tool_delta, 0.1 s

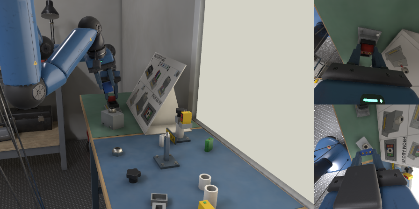R -187 230 1018, 16 92 37, 93 -27 27, 35. L -210 353 1273, 12 93 -36, 95 0 32, 35. Base. Camera 410, 1 29 96, 100 -3 0

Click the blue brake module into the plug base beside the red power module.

R500500500500500500491 L500500500500500500517 B500500500
